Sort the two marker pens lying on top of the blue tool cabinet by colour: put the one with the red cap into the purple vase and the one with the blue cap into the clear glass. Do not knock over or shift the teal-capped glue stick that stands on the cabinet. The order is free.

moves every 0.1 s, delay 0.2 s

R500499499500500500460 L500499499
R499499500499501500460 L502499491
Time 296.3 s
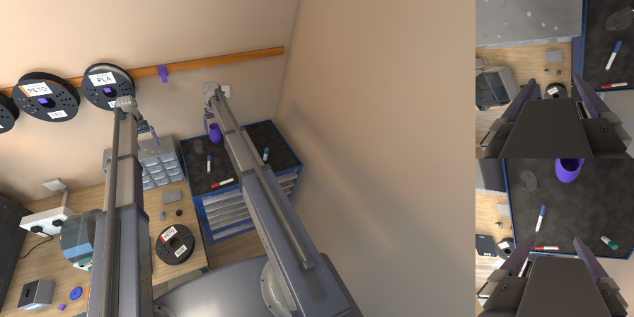C551 R473674441500600500595500532080e481612417 L392674414500600500595500532080e400612390

R496499500498502500460 L505499478
R493498501496503499500 L509499463
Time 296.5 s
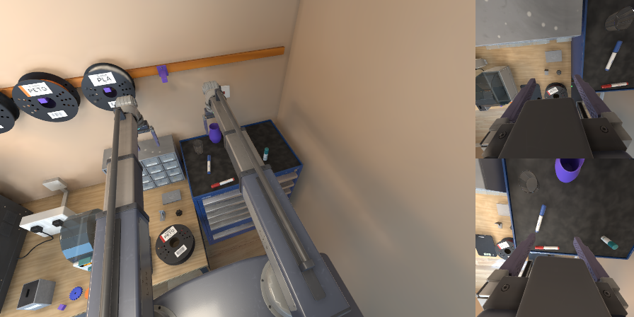C551 R472675441500600500595500532079e481612418 L392675413500600500595500532080e400612389

R490498502495504499466 L511498451
R489498503494505499500 L513498444
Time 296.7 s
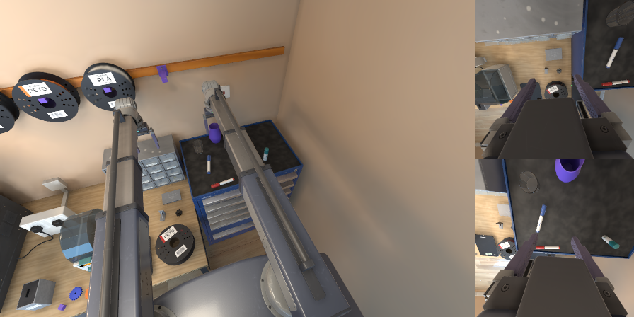C551 R472675442500600498595500531066e480612418 L393675409500600500595500532080e401612386

R489498503494505499500 L513499442
R490497503494505498500 L514499443
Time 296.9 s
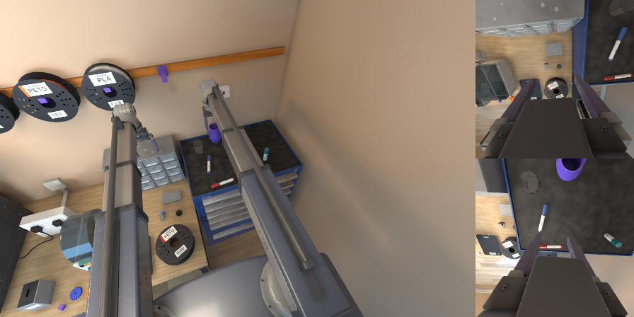C551 R469674443501600493596501527043e477612423 L396674396500600500595500532080e404612372

R489497503494505498500 L513499443
R489497503494505499500 L513499443
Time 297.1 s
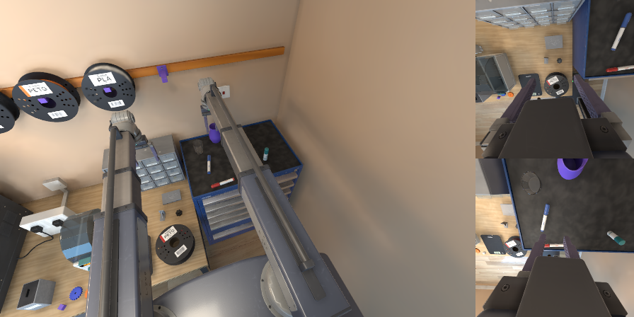C551 R467674443502599489597501524036e474612427 L398674385500600500595500532080e407612361

R488496503494505499500 L513499443
R489496503493505499500 L513499443
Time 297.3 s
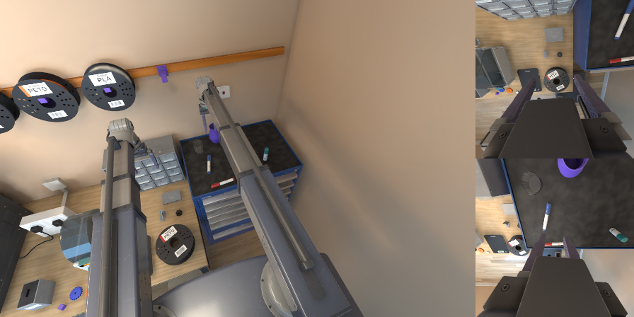C551 R464674444502599485598501520036e472612430 L401674374500600500595500532080e410612350

R489496503493505499500 L513499444
R489496504494505499500 L513499443
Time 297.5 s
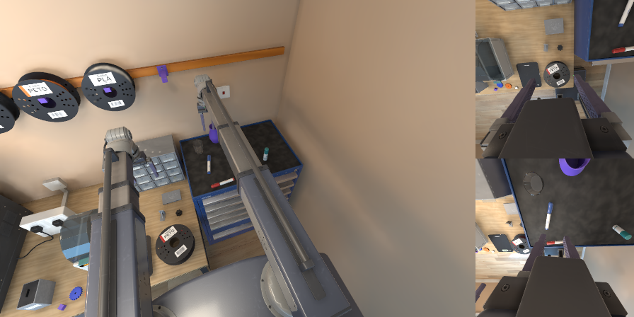C551 R462673445503598480599501517036e469612434 L403674363500600500595500532080e413612339

R489495503494505499500 L513499443
R490495503494504499500 L512499448
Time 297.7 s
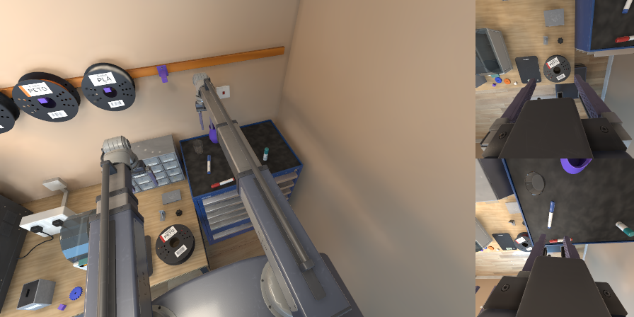C551 R460673446503597476599501513036e467612437 L406674352500600500595500532080e415612328

R492496502495504499500 L510499457
R495497501 L507499472
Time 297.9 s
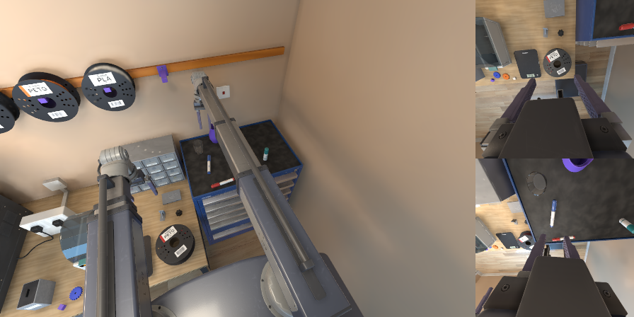C551 R458672447502596472599501510036e465612441 L408674341500600500595500532080e418612318

L503499487
hold
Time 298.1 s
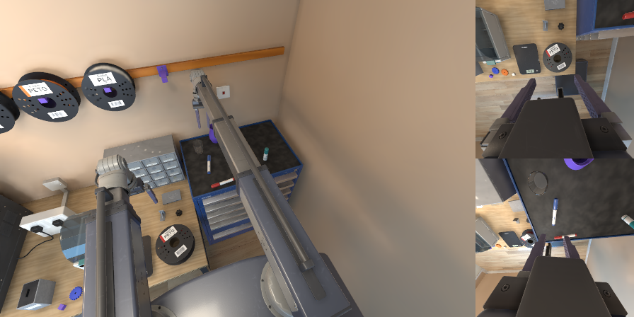C551 R456671447502595470600500508036e464612443 L409674335500600500595500532080e420612311

R500499500 L500499500
hold
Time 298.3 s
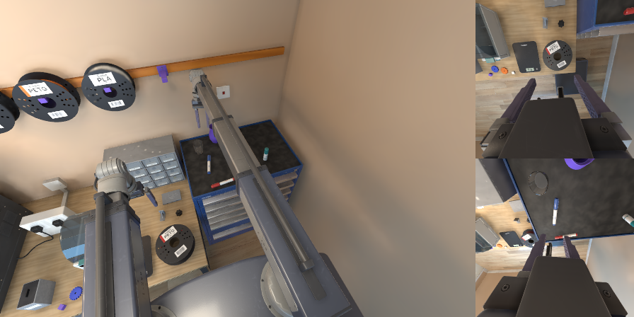C551 R456671447502595469600500508036e464612443 L410674334500600500595500532080e420612311

hold
hold
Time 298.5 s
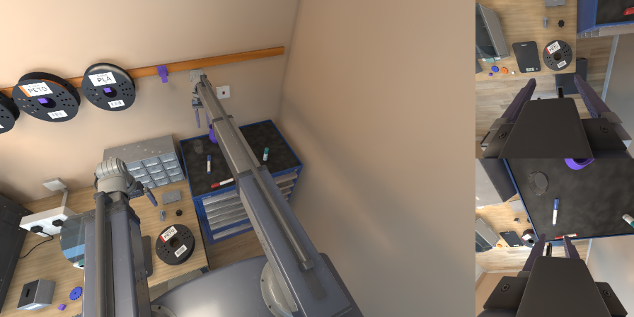C551 R456671447502595470600500508036e464612443 L410674334500600500595500532080e420612311

L501499499
R501498499
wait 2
R501499499
R501502499e500503501 L500502499e500503499
R501507499e500508501 L500507499e500508499
R500513499e499515501 L500514499e500515499
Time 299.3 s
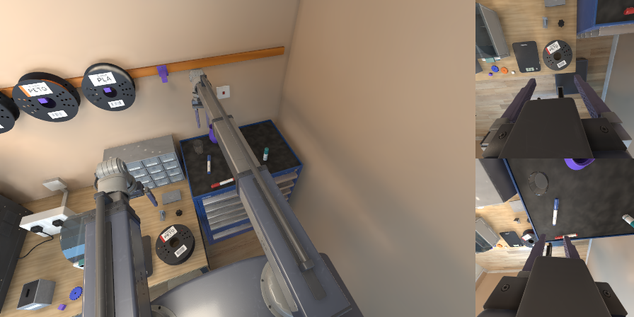C551 R456671447502595470600500508036e464612443 L410674334500600500595500532080e420612311

R500519499e499520501 L500519499e500520500
R500524499e500523499 L501525499e500523500
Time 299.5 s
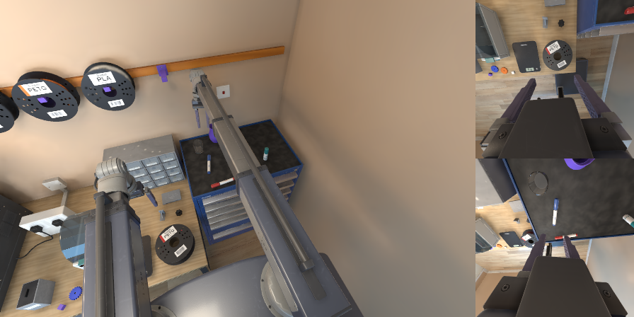C551 R456671447502595470600500508036e464613443 L410674334500600500595500532080e420613311

R500529499e500524498 L501529500e500524500
R500530499499500500500e500525497 L501531500e500525500
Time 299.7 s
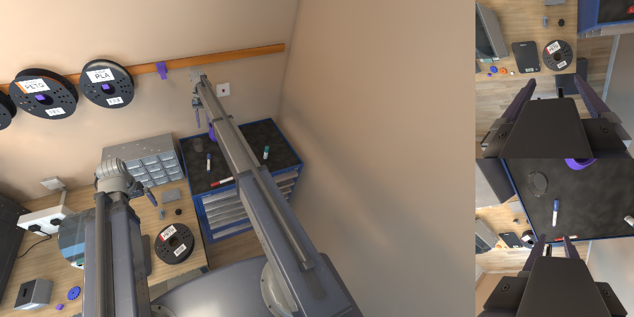C551 R456671447502595470600500508036e464613442 L410674334500600500595500532080e420613311

R500528500e500524499 L500529500e500524500
R501529500e500524500 L500530499e500524500
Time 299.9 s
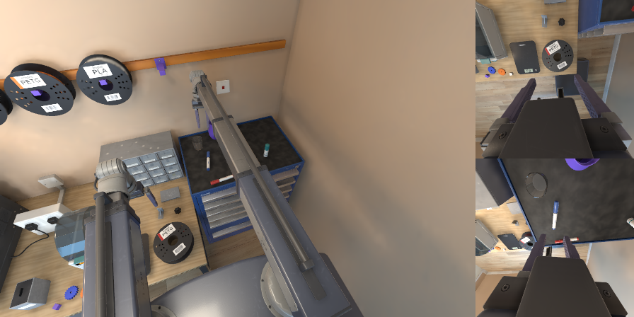C551 R456672447502596471600500508036e464613442 L410674334500600500595500532080e420613311

R501529500e500524499 L500530499e500524499
R501530499e500524498 L500531499e500524499
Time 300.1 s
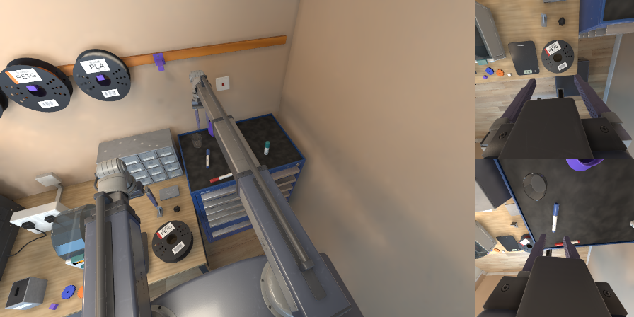C551 R456672447502595470600500508036e464613442 L410674334500600500595500532080e420613311

R500529499e500524499 L500530499e500524500
R500529499e500524499 L500530500e500524500
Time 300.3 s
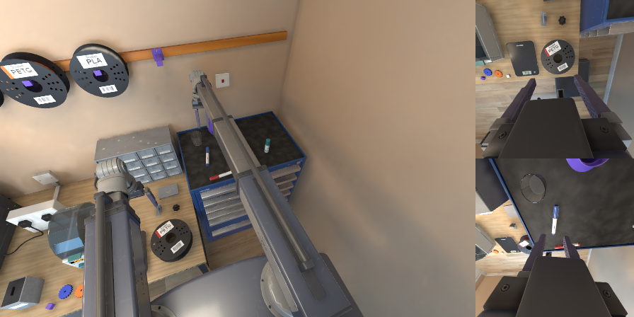C551 R456672447502595470600500508036e464613442 L410674334500600500595500532080e420613311

R500528500e499524500 L501529500e500524500
R500529500e500524500 L501530500e500524500
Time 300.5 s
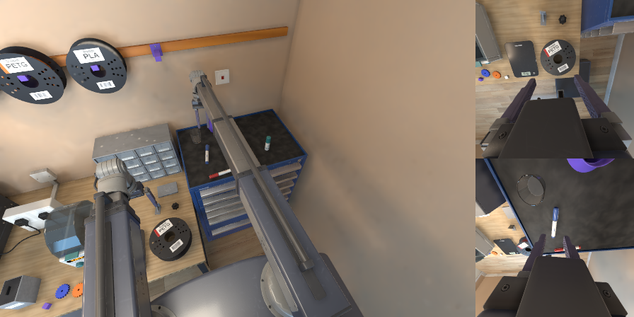C551 R456672447502596470600500508036e464613442 L410674334500600500595500532080e420613311

R500529500e500524499 L501530499e500524499
R501529499e500524499 L500530499e500524499
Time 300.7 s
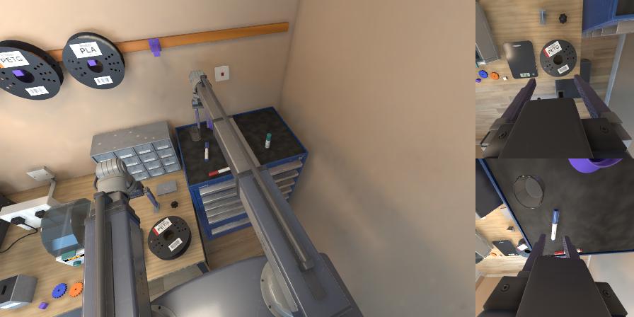C551 R456672447502595470600500508036e464613442 L410674334500600500595500532080e420613311

R501529499e500524499 L500530499e500524499
R501529499e500524499 L500530499e500524500
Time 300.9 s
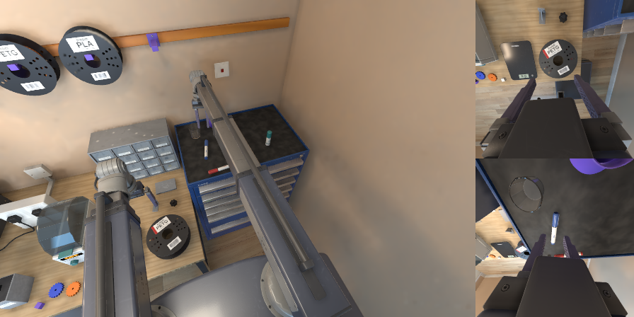C551 R456672447502595470600500508036e464613442 L410674334500600500595500532080e420613311

R500529500e500524499 L500530499e500524500
R500526500e499524501 L500527500e500524500
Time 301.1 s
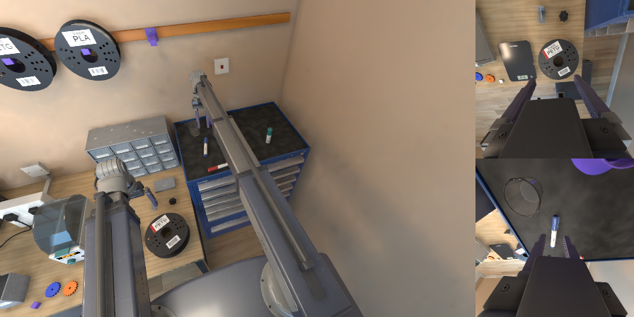C551 R456672447502595470600500508036e464613442 L410674334500600500595500532080e420613311

R500521499e499523503 L500522500e500523500
R500514499e500516502 L501515500e500516500
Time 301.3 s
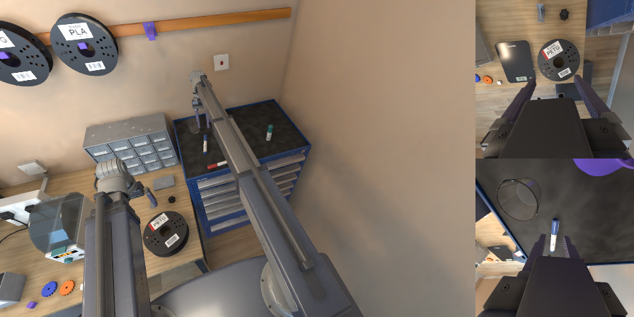C551 R456672447502595470600500508036e464613442 L410674334500600500595500532080e420613311

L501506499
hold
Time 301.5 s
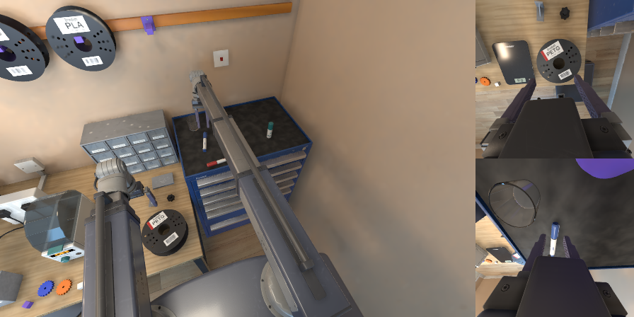C551 R456671447502595469600500508036e464612443 L410674334500600500595500532080e420612311

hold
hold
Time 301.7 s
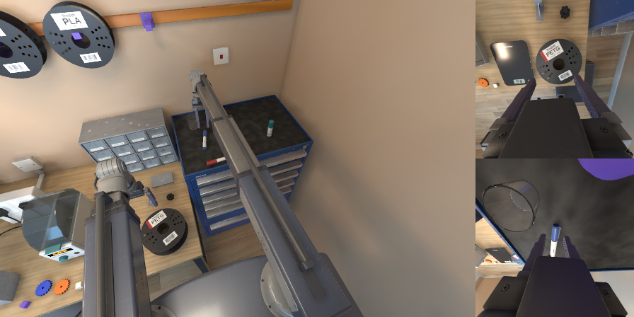C551 R456671447502595469600500508036e464612443 L410674334500600500595500532080e420612311

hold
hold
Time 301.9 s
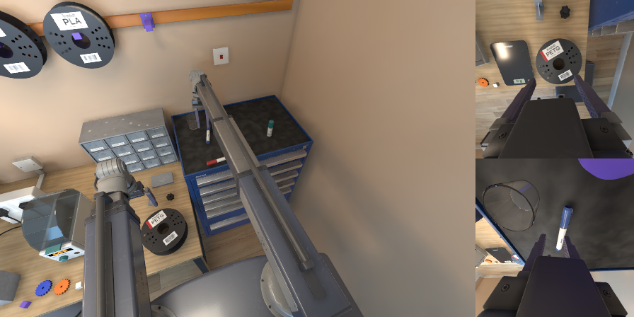C551 R456671447502595469600500508036e464612443 L410674334500600500595500532080e420612311

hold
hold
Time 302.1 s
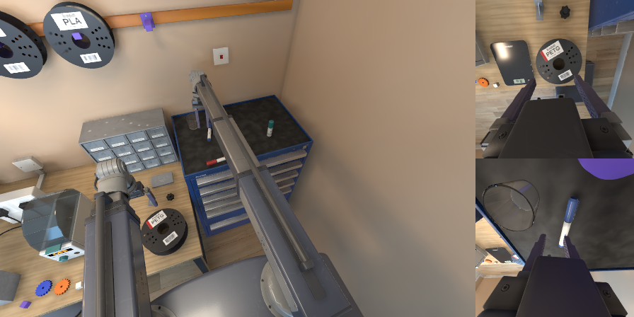C551 R456671447502595469600500508036e464612443 L410674334500600500595500532080e420612311

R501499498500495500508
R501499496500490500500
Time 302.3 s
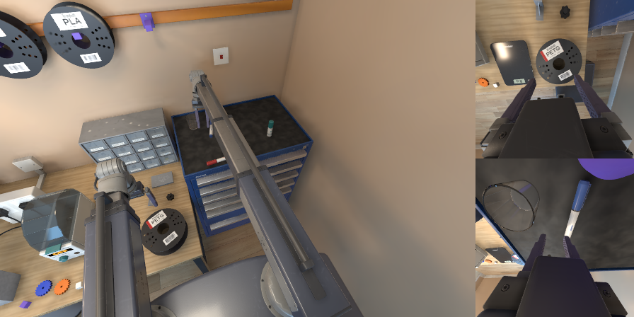C551 R456671447502595469600500508036e464612443 L410674334500600500595500532080e420612311

R502499495500484500500
R502499495500481500500
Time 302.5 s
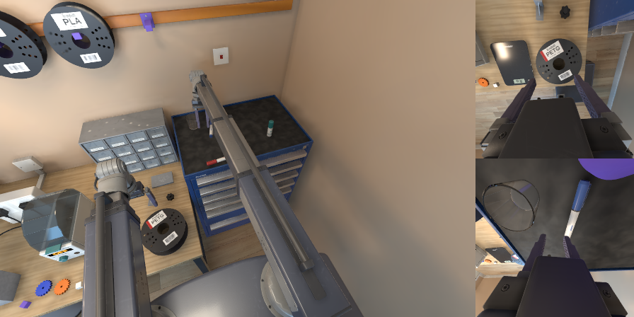C551 R456671447503595469599500512037e463612442 L410674334500600500595500532080e420612311

R502499495500479500500
R502499495500478500500
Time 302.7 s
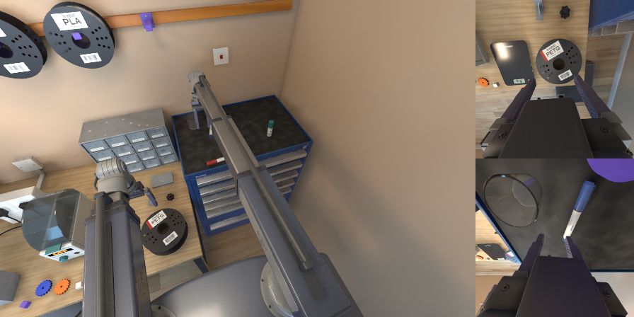C551 R457671446507595470597500523044e462612441 L410674334500600500595500532080e420612311

R502499495500478500500
R503499495500479500500
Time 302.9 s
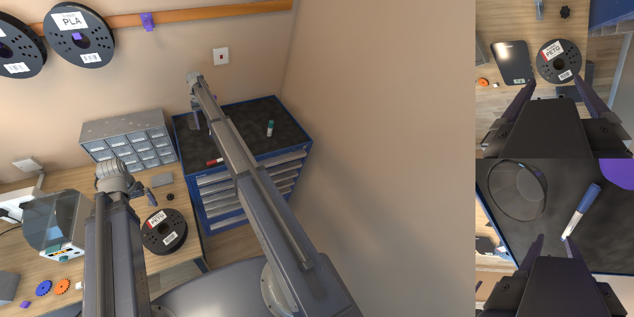C551 R457671445510595470594500533044e460612440 L410674334500600500595500532080e420612311

R503499496500479500500
R503499495500478500500
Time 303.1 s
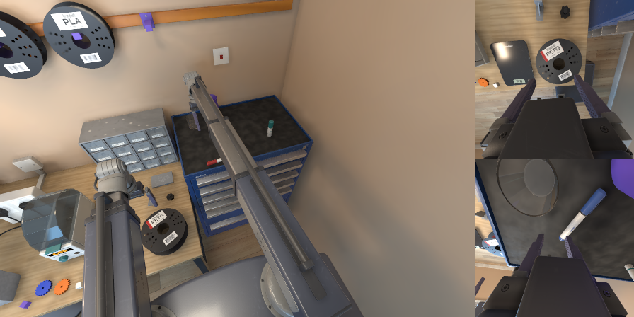C551 R457671444515595473586500550044e458612437 L410674334500600500595500532080e420612311

R502499495500478500500
R502499495500479500500
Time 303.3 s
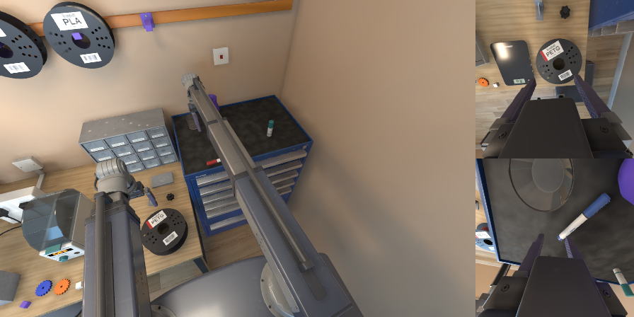C551 R458671443519595475578501562044e456612435 L410674334500600500595500532080e420612311

R502499496500479500500
R502499496500479500500
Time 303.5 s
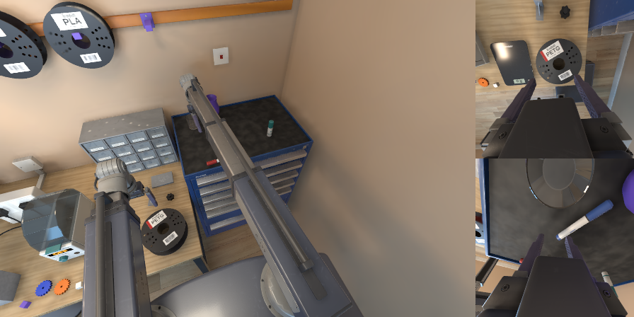C551 R458671442523595478568501574044e455612432 L410674334500600500595500532080e420612311

R502499495500479500500
R502499495500479500500
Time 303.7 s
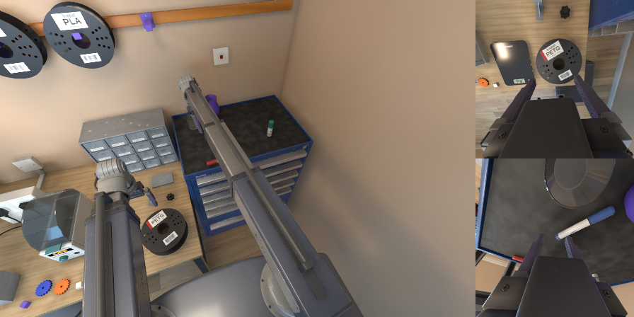C551 R459671442525595482556501583044e454612430 L410674334500600500595500532080e420612311

R502499495501479500500
R502499496501478500500
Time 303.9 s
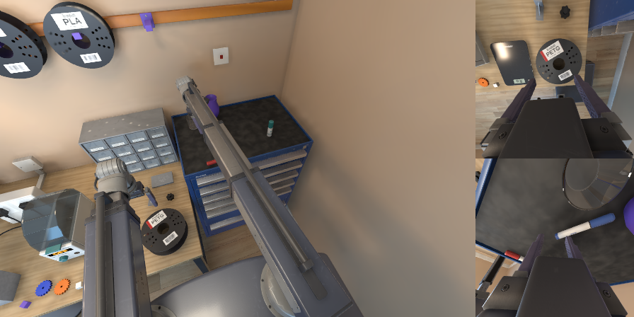C551 R459671441528595485544501590044e453612426 L410674334500600500595500532080e420612311

R502499495500478500500
R502499496500479500500
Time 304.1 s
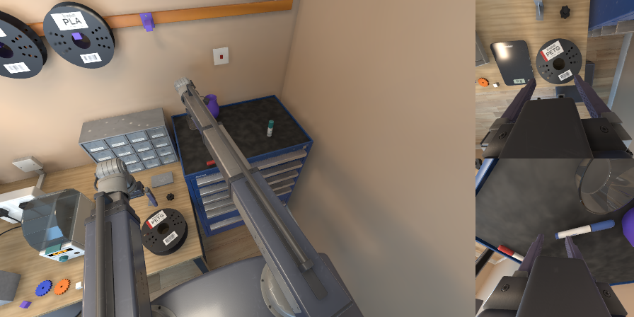C551 R459671440529595489534501594044e452612425 L410674334500600500595500532080e420612311

R502499495500479500500
R502499495500479500500
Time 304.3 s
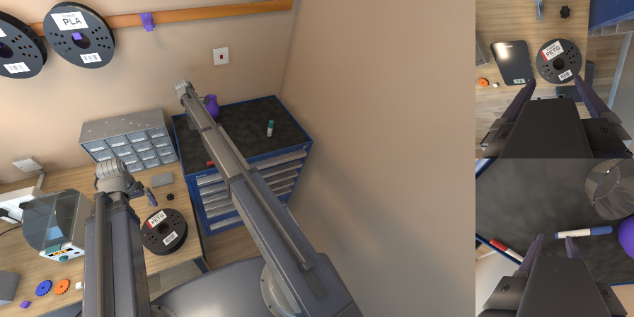C551 R460671439531595495516501599044e452612419 L410674334500600500595500532080e420612311

R502499495500478500500
R502499496500478500500
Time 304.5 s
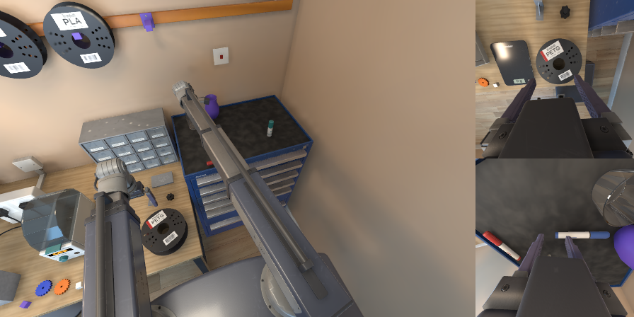C551 R460671438531595499501501600044e453612416 L410674334500600500595500532080e420612311

R502499496500479500500
R502499496500479500500
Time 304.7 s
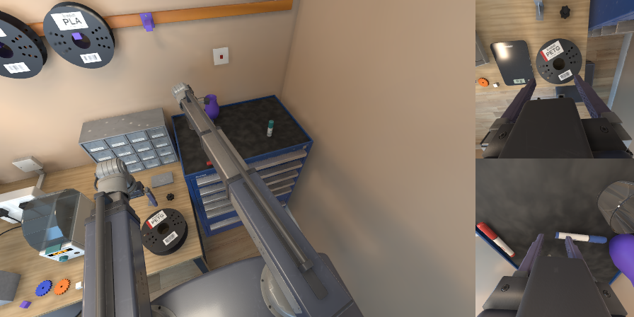C551 R460671437531595504486501599044e453612412 L410674334500600500595500532080e420612311

R502499496500479501500
R502499496501479501500
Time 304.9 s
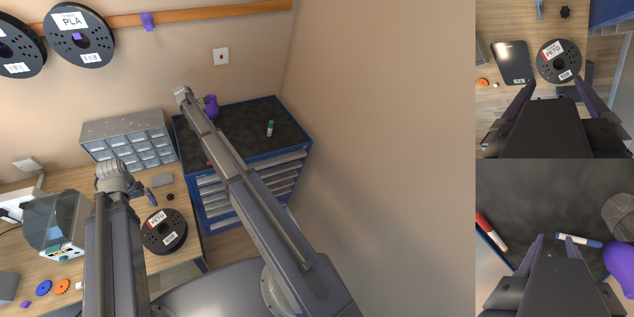C551 R461671437530595508472501596044e454612409 L410674334500600500595500532080e420612311

R502499495501479500500
R502499495500479500500
